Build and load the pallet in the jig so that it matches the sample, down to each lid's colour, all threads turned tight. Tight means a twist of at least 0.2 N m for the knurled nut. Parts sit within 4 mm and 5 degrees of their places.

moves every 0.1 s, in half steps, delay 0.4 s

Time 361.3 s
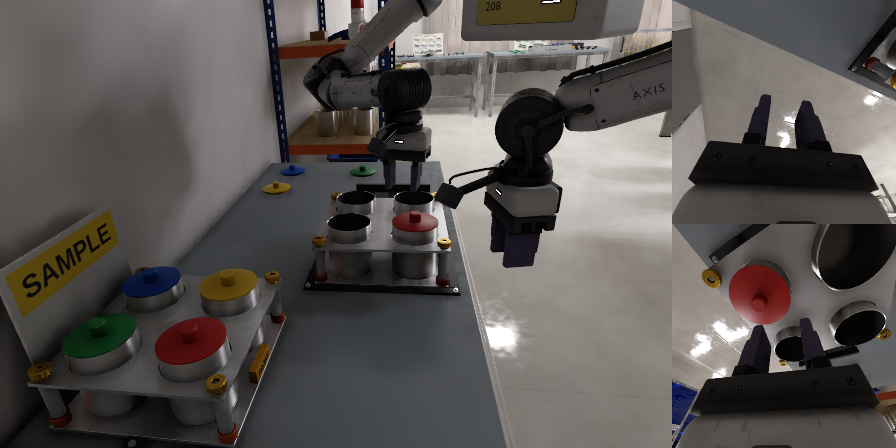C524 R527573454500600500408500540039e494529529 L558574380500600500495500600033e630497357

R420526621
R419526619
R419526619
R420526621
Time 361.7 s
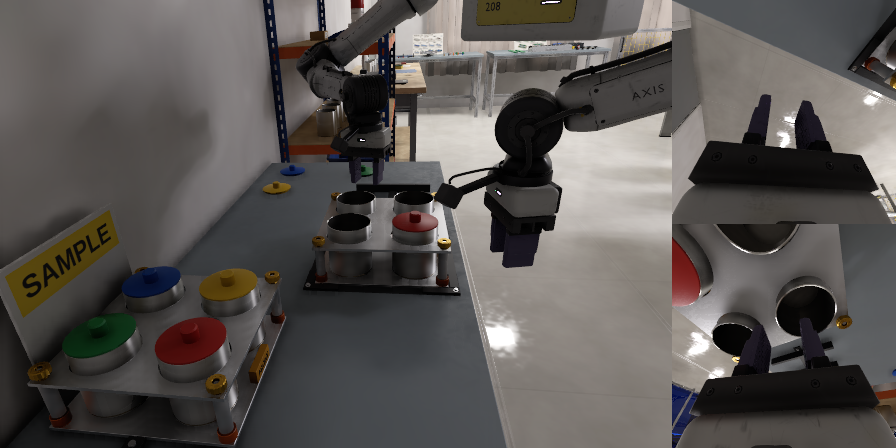C524 R512578476500600500408500540039e490524551 L558574380500600500495500600033e630497357

R420526621
R420526621
R420526621
R419526619
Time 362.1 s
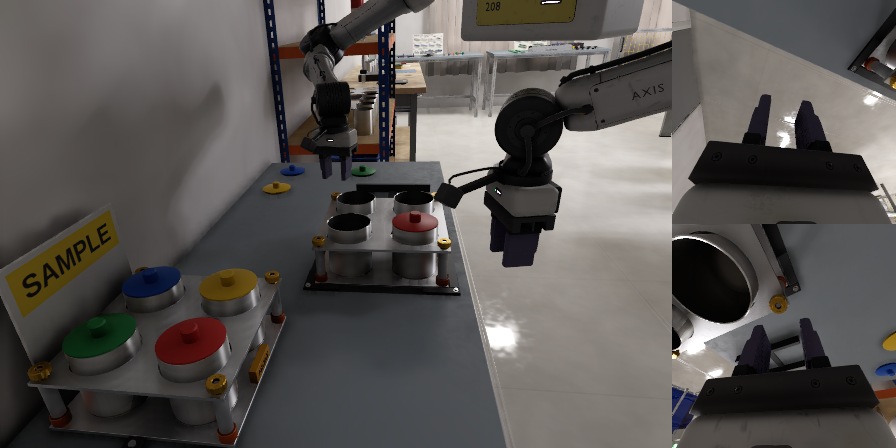C524 R496583501500600500408500540039e491514576 L558574380500600500495500600033e630497357

R420526621
R421526618e513462533
R422524620e508470521
R419524619
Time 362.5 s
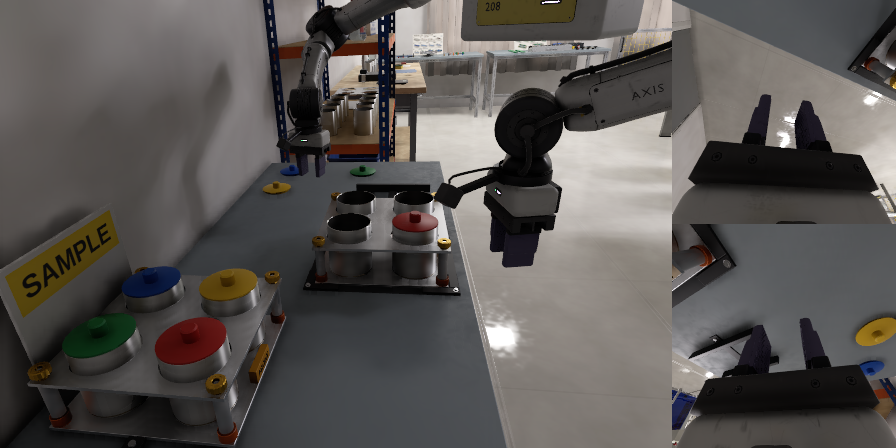C524 R479589526500600500408500540039e496502593 L558574380500600500495500600033e630497357

R421526618
R432526603
R442524584
R465528552
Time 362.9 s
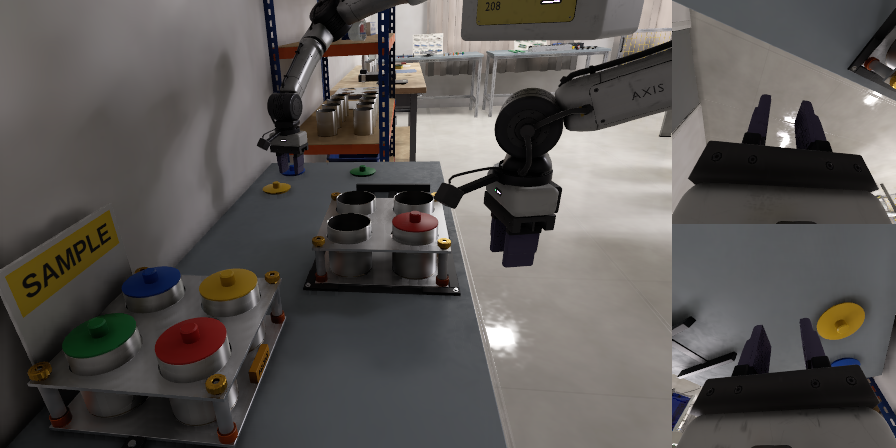C524 R462594551500600500408500540039e499495600 L558574380500600500495500600033e630497357

R484528524
R496520504
hold
hold
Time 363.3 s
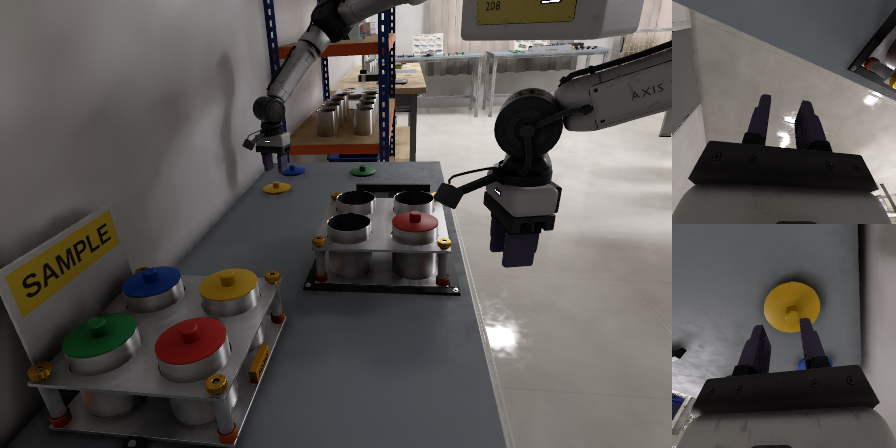C524 R448600572500600500408500540039e499496600 L557574380500600500495500600033e630497357

hold
hold
R502510500
R502520500
R502536498
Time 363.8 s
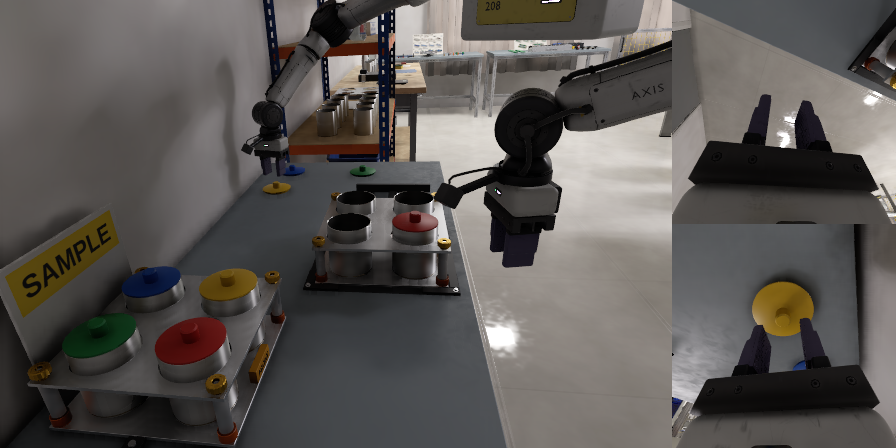C524 R448603573500600500408500540039e499498599 L558574380500600500495500600033e630497357

R502546496
R500542498
R500528500
R500514502
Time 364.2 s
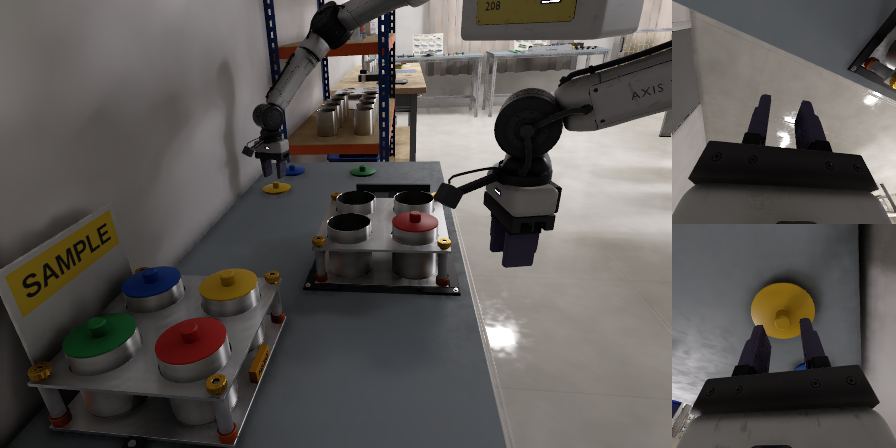C524 R448605573500600500408500540039e499500598 L558574380500600500495500600033e630497357

hold
hold
hold
R498498500500500500474
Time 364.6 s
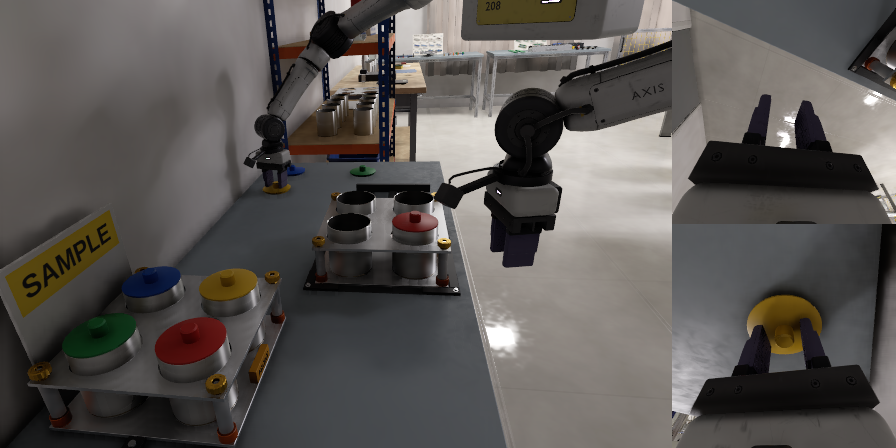C524 R448613572500600500408500540039e499506595 L558574380500600500495500600033e630497357

hold
hold
hold
hold
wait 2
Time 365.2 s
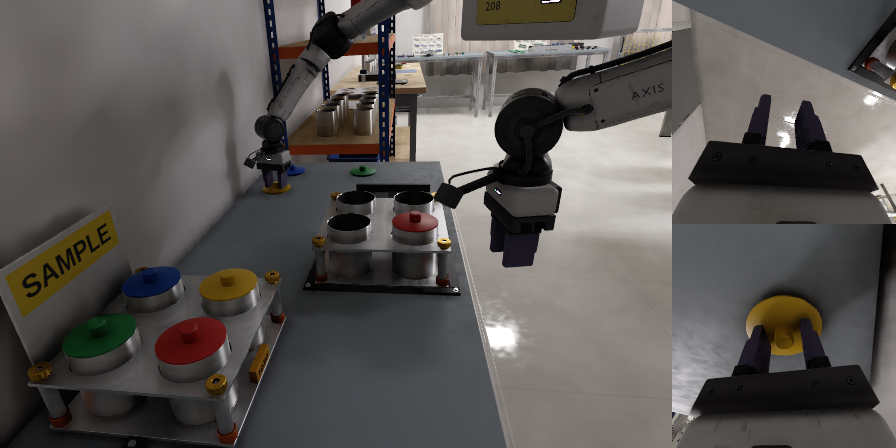C524 R448613573500600500408500540039e499506594 L558574380500600500495500600033e630497357

hold
R500494500
R500480500
R502456498
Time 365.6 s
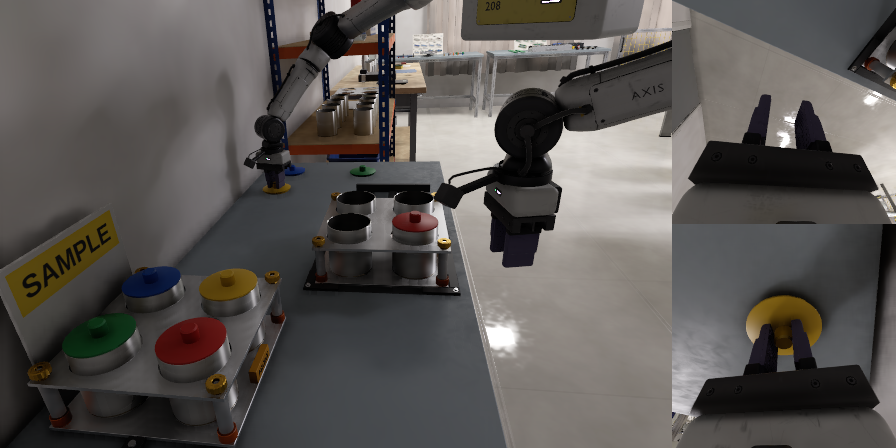C524 R448613573500600500408500540021e499506594 L558574380500600500495500600033e630497357

R505428493
R518406480
R536396460
R558408434
R578434414
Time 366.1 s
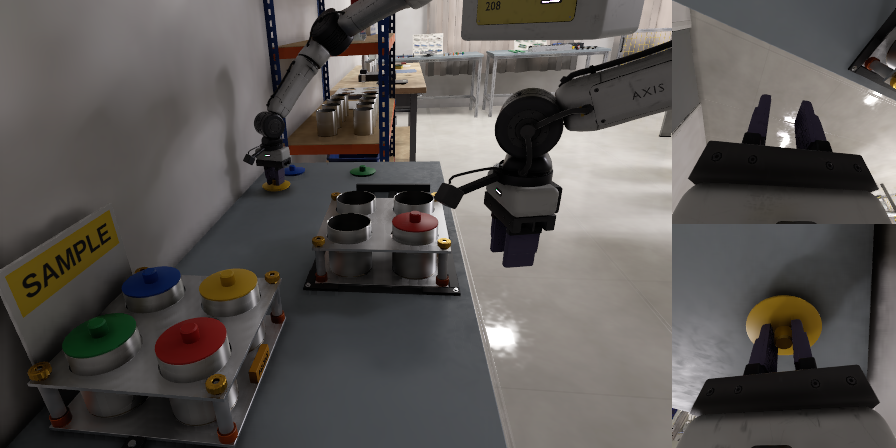C524 R448609572500600500408500540021e499503597 L558574380500600500495500600033e630497357

R590460398
R596478394
R596488392
R596492392e481532472
